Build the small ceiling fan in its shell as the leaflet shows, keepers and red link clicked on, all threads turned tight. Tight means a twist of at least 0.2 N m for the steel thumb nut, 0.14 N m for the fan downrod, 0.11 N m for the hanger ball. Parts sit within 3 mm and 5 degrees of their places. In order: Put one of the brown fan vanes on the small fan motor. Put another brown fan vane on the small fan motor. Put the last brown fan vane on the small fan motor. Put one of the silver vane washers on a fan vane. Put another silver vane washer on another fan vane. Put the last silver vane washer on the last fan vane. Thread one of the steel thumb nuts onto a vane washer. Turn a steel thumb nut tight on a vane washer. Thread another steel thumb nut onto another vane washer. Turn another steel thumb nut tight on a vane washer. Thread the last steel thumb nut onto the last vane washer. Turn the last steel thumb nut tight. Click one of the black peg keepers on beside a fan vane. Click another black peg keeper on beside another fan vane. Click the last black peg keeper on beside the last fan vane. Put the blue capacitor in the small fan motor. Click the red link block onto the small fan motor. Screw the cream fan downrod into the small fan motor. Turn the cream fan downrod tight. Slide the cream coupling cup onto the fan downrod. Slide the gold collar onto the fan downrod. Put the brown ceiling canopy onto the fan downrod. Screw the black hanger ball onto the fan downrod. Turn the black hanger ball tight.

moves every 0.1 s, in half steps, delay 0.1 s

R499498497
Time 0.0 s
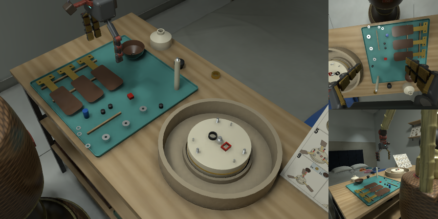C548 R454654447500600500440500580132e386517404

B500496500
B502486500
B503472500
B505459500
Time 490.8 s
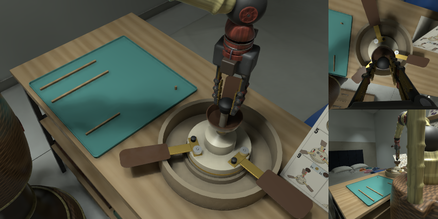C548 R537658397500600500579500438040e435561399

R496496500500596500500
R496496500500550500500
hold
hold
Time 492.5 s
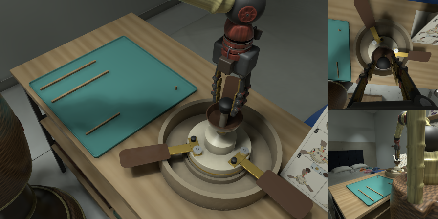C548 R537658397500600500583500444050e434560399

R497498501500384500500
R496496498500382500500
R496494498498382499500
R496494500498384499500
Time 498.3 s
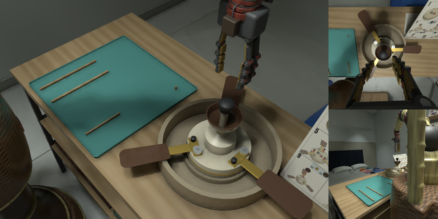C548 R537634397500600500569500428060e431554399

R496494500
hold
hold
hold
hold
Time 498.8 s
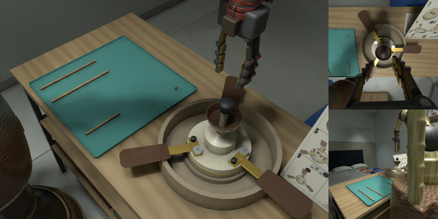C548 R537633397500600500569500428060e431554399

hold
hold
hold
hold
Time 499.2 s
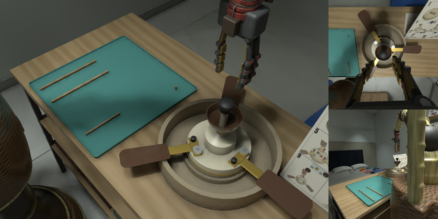C548 R537633397500600500569500428060e431554399

hold
hold
hold
hold
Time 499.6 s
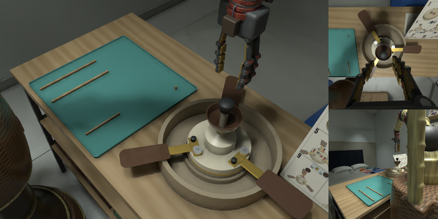C548 R537633397500600500569500428060e431554399

done
